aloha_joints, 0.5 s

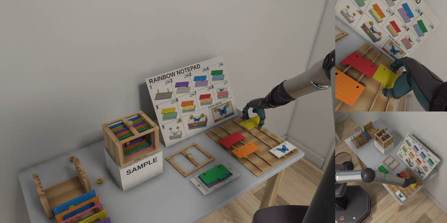R joints 7 69 10 62 39 28 -78, 730 70 80, 1 0 -100, 75 66 0, 55, tips 15 10 124, 23 80 125, 7 80 125, -10 41 61, -22 40 55. Torso joints 734. Base. Camera -268 314 811, 81 10 -57, 12 -99 -1
[0.117, 1.208, 0.171, 1.079, 0.676, 0.483, -1.366, 0.57, 0.015, 0.010, 0.124, 0.023, 0.080, 0.125, 0.007, 0.080, 0.125, -0.010, 0.041, 0.061, -0.022, 0.040, 0.055, 0.734, 0.000, 0.000, 0.000]

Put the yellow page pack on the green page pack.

[0.171, 1.022, 0.397, 1.568, 0.737, 0.116, -1.470, 0.42, 0.015, 0.014, 0.124, 0.023, 0.077, 0.125, 0.007, 0.078, 0.125, -0.010, 0.041, 0.061, -0.021, 0.040, 0.055, 0.734, 0.000, 0.000, 0.000]
